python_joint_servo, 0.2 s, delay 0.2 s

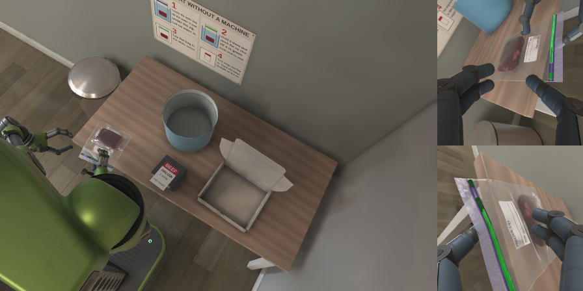R joints -63 1 52 46 -17 0, 313 207 20, 65 67 -35, 63 -23 74, 54, tips 0 -36 145, 12 35 147, -12 35 147. L joints 69 -5 71 20 -103 -92, 294 335 80, 67 -66 -35, -63 -25 -74, 40, tips 0 29 146, 12 -28 146, -12 -28 146. Torso joints 801. Base. Camera 47 -403 1481, 39 11 -92, 50 -86 11
right.servo_j([-1.106, 0.014, 0.903, 0.811, -0.299, 0.004])
right.gripper.move(0.054)
right.move_thumb(0.000, -0.036, 0.145)
right.move_index(0.012, 0.035, 0.147)
right.move_middle(-0.012, 0.035, 0.147)
left.servo_j([1.198, -0.096, 1.243, 0.357, -1.794, -1.608])
left.gripper.move(0.040)
left.move_thumb(0.000, 0.029, 0.146)
left.move_index(0.012, -0.028, 0.146)
left.move_middle(-0.012, -0.028, 0.146)
torso.move(0.801)
base.move(0.000, 0.000, 0.000)

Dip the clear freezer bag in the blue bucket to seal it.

right.servo_j([-1.121, 0.017, 0.893, 0.810, -0.286, 0.014])
right.gripper.move(0.040)
right.move_thumb(0.000, -0.028, 0.145)
right.move_index(0.012, 0.027, 0.147)
right.move_middle(-0.012, 0.027, 0.147)
